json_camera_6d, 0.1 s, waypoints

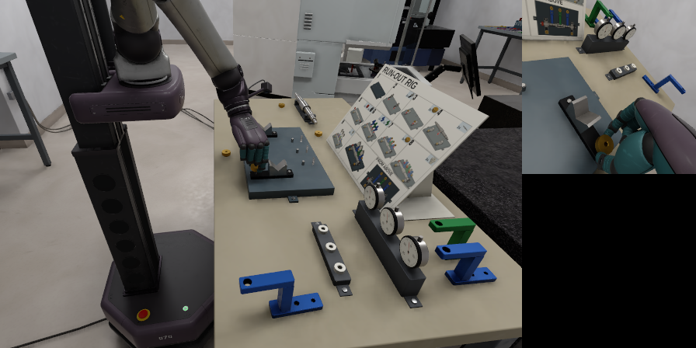R -14 -22 783, -2 83 56, 54 48 -69, 11, tips 15 28 124, 16 64 125, 7 43 66, -9 40 59, -21 40 54. Base. Camera 1331, 4 -84 -55
{"arm": {"position": [-0.014, -0.022, 0.783], "rotation": [0.839, -0.289, 0.461, 0.544, 0.480, -0.689], "gripper": 0.011, "thumb": [0.015, 0.028, 0.124], "index": [0.016, 0.064, 0.125], "middle": [0.007, 0.043, 0.066], "ring": [-0.009, 0.040, 0.059], "little": [-0.021, 0.040, 0.054]}, "base": [0.000, 0.000, 0.000]}

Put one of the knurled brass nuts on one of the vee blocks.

{"arm": {"position": [-0.014, -0.018, 0.786], "rotation": [0.839, -0.289, 0.460, 0.543, 0.480, -0.689], "gripper": 0.000, "thumb": [0.017, 0.046, 0.119], "index": [0.018, 0.047, 0.120], "middle": [0.007, 0.043, 0.064], "ring": [-0.010, 0.041, 0.057], "little": [-0.021, 0.039, 0.053]}, "base": [0.000, 0.000, 0.000]}
